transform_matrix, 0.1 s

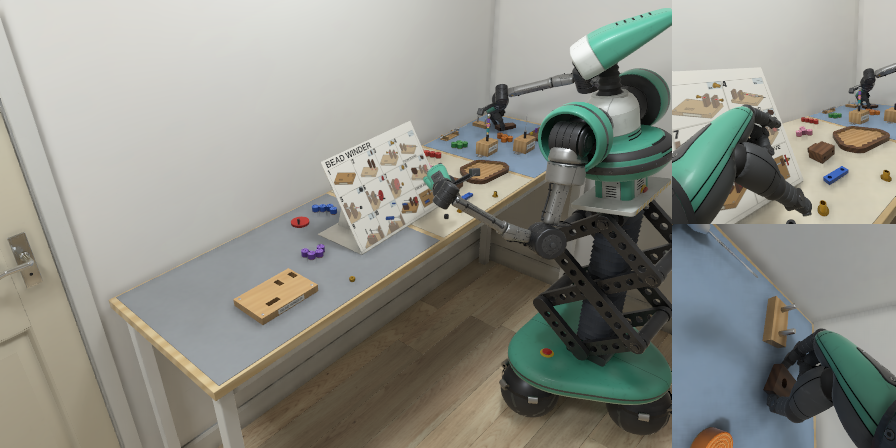R 678 -417 817, -18 -38 -91, 90 -43 1, 22, tips 15 21 124, 15 70 126, 6 45 63, -10 43 56, -22 41 51. L 382 348 934, 23 -73 -64, -81 22 -54, 72, tips 15 12 123, 16 -105 124, 6 -43 75, -10 -40 66, -21 -39 60. Base. Camera -632 1747 1773, 65 -58 -50, -69 -72 -6
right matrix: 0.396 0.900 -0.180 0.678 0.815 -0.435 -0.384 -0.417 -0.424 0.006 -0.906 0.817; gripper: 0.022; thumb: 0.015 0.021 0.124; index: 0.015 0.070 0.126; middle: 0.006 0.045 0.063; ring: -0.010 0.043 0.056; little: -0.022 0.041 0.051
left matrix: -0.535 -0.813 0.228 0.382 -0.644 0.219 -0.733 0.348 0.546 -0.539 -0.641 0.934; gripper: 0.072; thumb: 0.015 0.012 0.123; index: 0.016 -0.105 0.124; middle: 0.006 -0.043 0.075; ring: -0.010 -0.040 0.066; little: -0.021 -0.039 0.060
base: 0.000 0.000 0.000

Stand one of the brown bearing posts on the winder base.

right matrix: 0.396 0.901 -0.180 0.678 0.815 -0.435 -0.384 -0.417 -0.424 0.005 -0.906 0.837; gripper: 0.006; thumb: 0.016 0.034 0.122; index: 0.017 0.057 0.123; middle: 0.006 0.044 0.063; ring: -0.011 0.043 0.056; little: -0.021 0.041 0.051
left gripper: 0.071; index: 0.016 -0.106 0.124; ring: -0.010 -0.040 0.067
